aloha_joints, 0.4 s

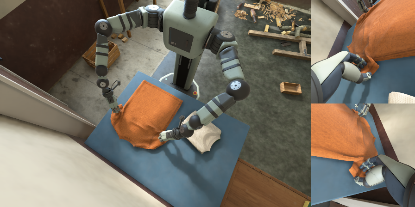R joints 103 37 48 78 19 -19 -88, 596 -190 844, 1 0 -100, 61 79 0, 26, tips 13 23 104, 17 60 105, 3 62 105, -11 59 103. L joints 102 36 49 77 20 -19 -88, 598 184 845, 0 0 -100, -61 79 0, 23, tips 13 -24 104, 18 -60 105, 4 -61 105, -10 -59 102. Torso joints 710. Base. Camera 737 241 1748, -30 -23 -93, -52 85 -5
[1.785, 0.634, 0.863, 1.352, 0.356, -0.330, -1.532, 0.29, 0.013, -0.024, 0.104, 0.018, -0.060, 0.105, 0.004, -0.061, 0.105, -0.010, -0.059, 0.102, 1.798, 0.644, 0.835, 1.364, 0.333, -0.332, -1.535, 0.32, 0.013, 0.023, 0.104, 0.017, 0.060, 0.105, 0.003, 0.062, 0.105, -0.011, 0.059, 0.103, 0.710, 0.000, 0.000, 0.000]

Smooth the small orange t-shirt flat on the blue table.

[1.785, 0.633, 0.861, 1.353, 0.359, -0.330, -1.531, 0.00, 0.015, -0.042, 0.098, 0.018, -0.046, 0.103, 0.004, -0.052, 0.103, -0.010, -0.052, 0.102, 1.796, 0.642, 0.833, 1.363, 0.338, -0.333, -1.533, 0.00, 0.016, 0.052, 0.092, 0.017, 0.040, 0.099, 0.003, 0.050, 0.102, -0.011, 0.053, 0.103, 0.709, 0.000, 0.000, 0.000]
